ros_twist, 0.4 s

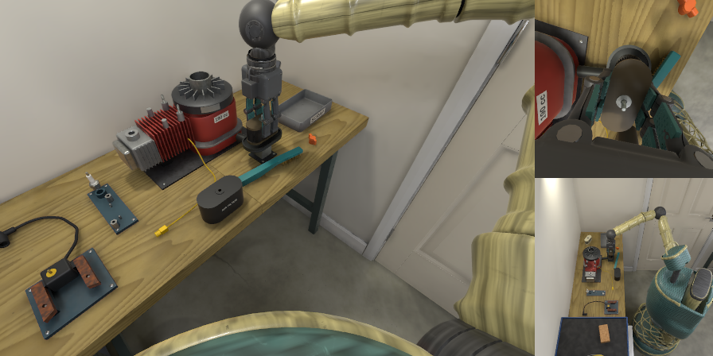R 679 -177 108, 0 0 -100, -87 -49 0, 42. Base. Camera 128 -24 502, 66 -20 -72, -29 -96 0

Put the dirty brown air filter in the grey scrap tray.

twist: {linear: {x: 0.003, y: -0.001, z: 0.148}, angular: {x: 0.00, y: 0.00, z: -0.02}}
gripper: {position: 0.040}
cmd_vel: {linear: {x: 0.000, y: 0.000}, angular: {z: 0.000}}
